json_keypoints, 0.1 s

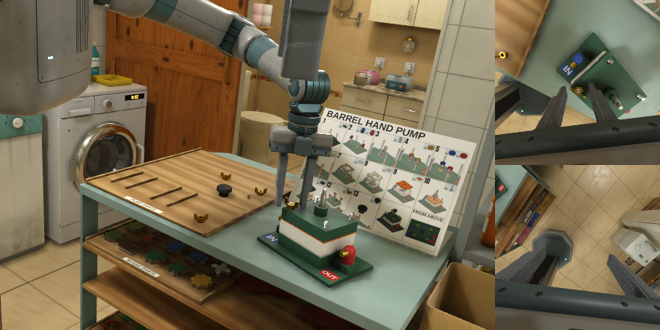R 435 -290 496, 0 0 -100, 0 -100 0, 128. L 508 300 122, 0 0 -100, 99 12 0, 44. Camera 411 -687 530, -1 95 -32, 99 5 11
{"right": {"points": [435.5, -289.7, 616.4, 435.3, -215.6, 496.5, 435.3, -363.6, 496.3]}, "left": {"points": [508.6, 299.5, 242.0, 540.4, 303.3, 121.9, 476.3, 295.7, 122.1]}}

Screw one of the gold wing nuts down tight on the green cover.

{"right": {"points": [435.4, -289.9, 616.3, 435.3, -215.7, 496.4, 435.1, -363.7, 496.1]}, "left": {"points": [508.8, 299.3, 242.1, 520.2, 302.6, 122.1, 496.7, 295.9, 122.1]}}
